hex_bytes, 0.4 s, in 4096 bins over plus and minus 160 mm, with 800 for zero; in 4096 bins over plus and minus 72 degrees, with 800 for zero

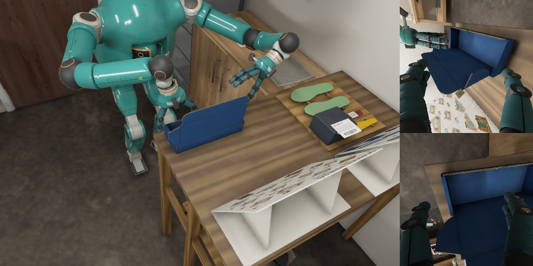R -24 746 725, 22 97 7, 88 -23 41, 126, tips 0 -74 146, 12 73 147, -12 74 147. L 200 694 836, -65 61 -45, 50 79 34, 126, tips 0 74 146, 12 -74 146, -12 -74 147. Base. Camera 1716, 5 74 67, 100 -7 0

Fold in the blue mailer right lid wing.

5FF68C52D44381381A0008008008008008008008008008008689059A253280A821000800800800800800800800800800800800800
